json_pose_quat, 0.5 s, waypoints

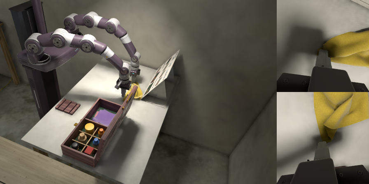R 580 -18 52, 4 0 -100, 100 6 4, 0. L 569 210 14, 2 0 -100, 17 -99 0, 0. Base. Camera 972 -1059 1060, -20 73 -66, 93 35 11
{"right": {"position": [0.580, -0.018, 0.052], "rotation": [0.013, 0.685, 0.728, 0.013], "gripper": 0.000}, "left": {"position": [0.569, 0.210, 0.014], "rotation": [0.002, 0.996, 0.086, 0.009], "gripper": 0.000}, "base": [0.000, 0.000, 0.000]}

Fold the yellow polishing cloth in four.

{"right": {"position": [0.581, -0.016, 0.046], "rotation": [0.012, 0.681, 0.733, 0.011], "gripper": 0.001}, "left": {"position": [0.566, 0.210, 0.010], "rotation": [0.000, 0.996, 0.086, 0.004], "gripper": 0.003}}
